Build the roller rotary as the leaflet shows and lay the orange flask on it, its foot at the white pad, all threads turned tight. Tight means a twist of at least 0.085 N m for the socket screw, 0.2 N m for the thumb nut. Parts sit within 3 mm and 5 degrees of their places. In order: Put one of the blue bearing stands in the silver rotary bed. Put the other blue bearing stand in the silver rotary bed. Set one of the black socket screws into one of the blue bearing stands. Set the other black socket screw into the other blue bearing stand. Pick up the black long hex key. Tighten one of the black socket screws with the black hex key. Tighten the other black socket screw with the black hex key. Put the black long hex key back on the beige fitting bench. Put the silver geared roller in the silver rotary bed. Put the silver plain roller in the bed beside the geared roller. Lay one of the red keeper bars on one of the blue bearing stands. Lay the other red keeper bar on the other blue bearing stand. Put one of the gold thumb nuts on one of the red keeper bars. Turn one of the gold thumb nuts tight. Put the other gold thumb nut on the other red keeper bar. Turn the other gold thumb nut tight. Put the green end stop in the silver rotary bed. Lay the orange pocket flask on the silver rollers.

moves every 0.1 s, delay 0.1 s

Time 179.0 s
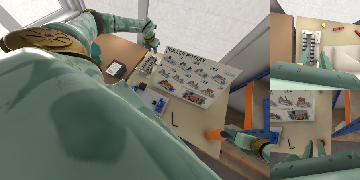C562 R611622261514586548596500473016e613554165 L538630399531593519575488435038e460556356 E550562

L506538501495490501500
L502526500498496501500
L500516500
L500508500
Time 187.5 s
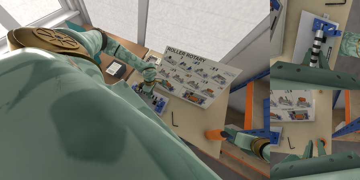C562 R610622261514586548596500473016e613554165 L529656318514595473447484416023e459569351 E550562

L500500500500500500510
L500500501500500500509
hold
hold
hold
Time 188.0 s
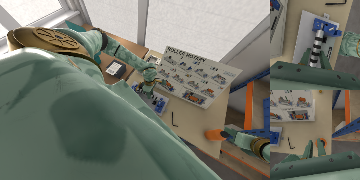C562 R610622261514586548596500473016e613554165 L529656319514595473447484416032e459569351 E550562

hold
L499487500500499500506
L499474502500498499500
L500465513501493499500
L500462525502486498500
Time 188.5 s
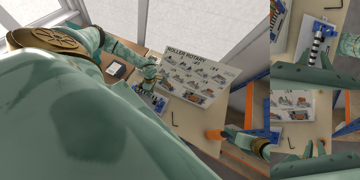C562 R610622261514586548596500473016e613554165 L529646321517595475452486414038e456564353 E550562

L501465540503478497500
L500472551504472497500
L500482558504468496500
L499491562505466495500
